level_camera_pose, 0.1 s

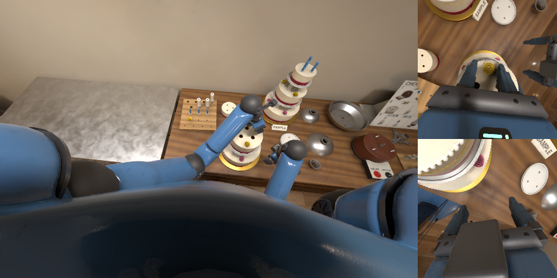R 335 688 230, 11 97 23, 79 -22 57, 94. L 246 603 352, 42 90 12, 27 0 -96, 44. Base. Camera 854, 0 90 43, 100 0 0
R584672308511597523579478557094 L561651338542590512527500404044 B500500500

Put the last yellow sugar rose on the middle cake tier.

L554647342544589512527500404044
